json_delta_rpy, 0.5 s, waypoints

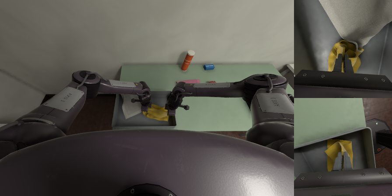R 377 -173 132, 0 -3 -100, -98 18 0, 4. L 423 6 85, 0 -4 -100, 99 -17 1, 5. Base. Head 0 62. Camera 121 -1 851, 47 0 -88, 0 -100 0

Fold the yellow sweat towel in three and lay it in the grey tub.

{"right": {"position": {"x": 1.6, "y": -2.2, "z": 21.2}, "rotation": {"roll": -0.1, "pitch": -0.1, "yaw": 0.7}, "grip": 0.06}, "left": {"position": {"x": -1.5, "y": 0.8, "z": 35.9}, "rotation": {"roll": 0.2, "pitch": -0.1, "yaw": -0.1}, "grip": 0.00}, "base": {"forward": -0.3, "left": 0.1, "turn_left": 0.0}}
